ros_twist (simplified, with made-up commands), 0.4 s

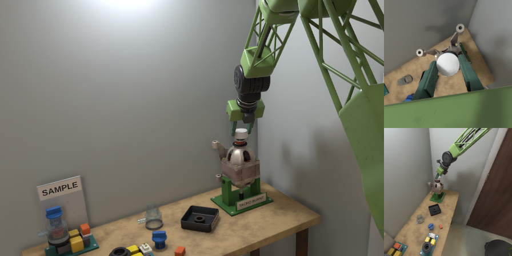R 954 -253 1045, 47 -13 -87, -27 -96 0, 46. Camera -121 475 1513, 84 -43 -32, -47 -88 -7

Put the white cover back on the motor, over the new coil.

twist: {linear: {x: 0.021, y: -0.006, z: -0.008}, angular: {x: 0.00, y: 0.00, z: 0.00}}
gripper: {position: 0.035}
